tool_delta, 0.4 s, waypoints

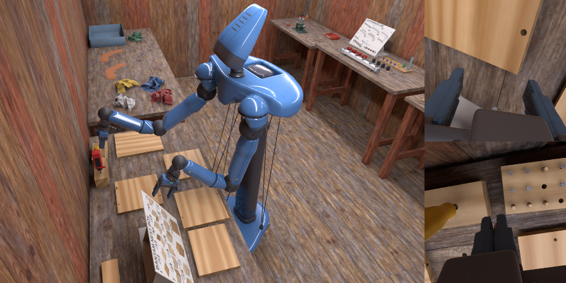R -642 1154 1498, -24 97 -8, -31 0 95, 6. L -248 1219 1168, -45 88 -15, 84 47 27, 75. Base. Camera 1300, 1 60 80, 100 -2 0

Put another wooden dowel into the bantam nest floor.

R451367511500492498494 L500500500 B500500500
